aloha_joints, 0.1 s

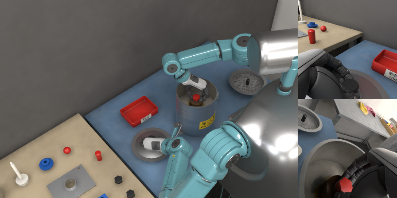R joints 95 -13 -101 51 105 -115 -161, 442 4 172, 0 0 -100, -69 -72 0, 24, tips 15 27 124, 21 66 125, 4 65 125. L joints 6 40 -40 122 -25 -72 134, 456 235 48, 62 -35 -71, -49 -87 0, 23, tips 14 -28 124, 20 -67 125, 4 -66 125. Torso joints 295. Base. Camera -305 686 1283, 58 -34 -74, -57 -82 -6
[0.105, 0.699, -0.698, 2.130, -0.429, -1.260, 2.334, 0.24, 0.014, -0.028, 0.124, 0.020, -0.067, 0.125, 0.004, -0.066, 0.125, 1.650, -0.227, -1.755, 0.884, 1.840, -2.014, -2.807, 0.25, 0.015, 0.027, 0.124, 0.021, 0.066, 0.125, 0.004, 0.065, 0.125, 0.295, 0.000, 0.000, 0.000]

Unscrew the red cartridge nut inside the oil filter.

[0.105, 0.699, -0.699, 2.130, -0.431, -1.260, 2.334, 0.09, 0.017, -0.052, 0.116, 0.020, -0.050, 0.119, 0.004, -0.058, 0.122, 1.647, -0.226, -1.750, 0.881, 1.847, -2.013, -2.787, 0.10, 0.015, 0.031, 0.123, 0.021, 0.063, 0.125, 0.004, 0.064, 0.125, 0.295, 0.000, 0.000, 0.000]
